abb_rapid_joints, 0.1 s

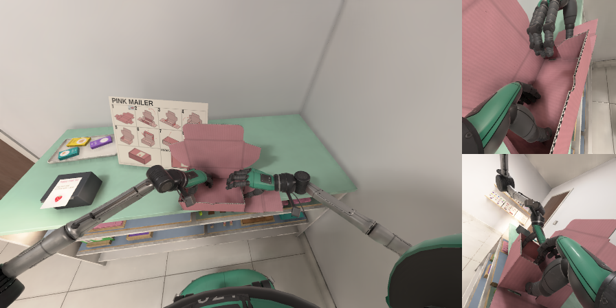R joints 10 45 -31 97 129 -48 -98, 403 -82 62, 17 67 -73, 17 70 69, 70, tips 16 5 124, 21 90 125, 4 89 125, -12 90 122, -28 91 108. L joints 37 41 -59 105 44 -51 4, 444 56 17, 1 0 -100, -65 76 0, 67, tips 15 -6 124, 21 -89 125, 4 -87 125, -12 -90 122, -27 -90 109. Torso joints 279. Base. Head -8 42. Camera 119 -12 574, 68 -10 -73, -14 -99 1
T_ROB_R: MoveAbsJ [9.6,44.8,-31.3,96.5,129.3,-47.9,-98.2], vmax, fine, tool0;
T_ROB_R: g_MoveTo 69.9;
T_ROB_R: Set_thumb [15.6,4.5,124.3];
T_ROB_R: Set_index [20.7,89.6,125.5];
T_ROB_R: Set_middle [3.9,89.3,125.4];
T_ROB_R: Set_ring [-12.5,89.9,121.7];
T_ROB_R: Set_little [-27.9,91.2,108.4];
T_ROB_L: MoveAbsJ [36.5,40.7,-59.3,104.8,44.4,-50.7,4.1], vmax, fine, tool0;
T_ROB_L: g_MoveTo 66.9;
T_ROB_L: Set_thumb [15.1,-6.0,124.3];
T_ROB_L: Set_index [21.0,-88.6,125.2];
T_ROB_L: Set_middle [4.0,-87.1,124.8];
T_ROB_L: Set_ring [-12.4,-89.7,122.0];
T_ROB_L: Set_little [-27.3,-90.1,108.9];
Set_torso [279.2];
Set_base [0.0,0.0,0.0];
Set_head [-8.0,42.0];

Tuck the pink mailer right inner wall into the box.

T_ROB_R: MoveAbsJ [1.1,52.4,-24.7,100.7,134.3,-44.8,-100.4], vmax, fine, tool0;
T_ROB_R: g_MoveTo 70.2;
T_ROB_R: Set_thumb [15.8,4.7,124.3];
T_ROB_R: Set_index [20.7,89.8,125.5];
T_ROB_R: Set_middle [4.0,89.2,125.4];
T_ROB_R: Set_ring [-12.4,90.1,121.7];
T_ROB_R: Set_little [-27.8,90.7,108.6];
T_ROB_L: MoveAbsJ [36.2,40.7,-59.6,104.0,44.4,-50.2,3.7], vmax, fine, tool0;
T_ROB_L: g_MoveTo 68.3;
T_ROB_L: Set_thumb [15.0,-5.4,124.4];
T_ROB_L: Set_index [21.1,-88.9,125.2];
T_ROB_L: Set_middle [4.0,-89.4,125.6];
T_ROB_L: Set_ring [-12.4,-89.8,122.0];
T_ROB_L: Set_little [-27.5,-91.6,108.8];
Set_base [-0.1,0.0,0.0];
